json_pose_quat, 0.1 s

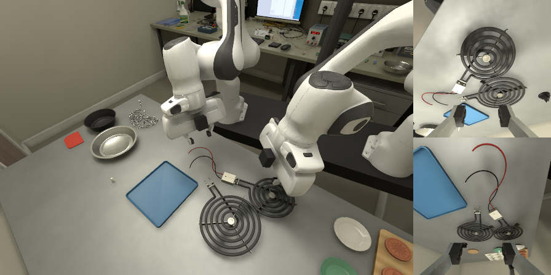R 455 -281 971, 16 26 -95, -85 53 0, 54. L 467 -40 945, 13 -16 -98, 79 62 0, 44. Camera 812 -29 1403, -59 -38 -71, -49 87 -6
{"right": {"position": [0.455, -0.281, 0.971], "rotation": [0.137, -0.480, 0.863, 0.075], "gripper": 0.054}, "left": {"position": [0.467, -0.040, 0.945], "rotation": [0.093, 0.435, 0.895, -0.044], "gripper": 0.044}}

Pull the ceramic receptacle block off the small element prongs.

{"right": {"position": [0.458, -0.263, 0.951], "rotation": [0.153, -0.536, 0.824, 0.098]}, "left": {"position": [0.464, -0.053, 0.931], "rotation": [0.106, 0.488, 0.865, -0.058]}}
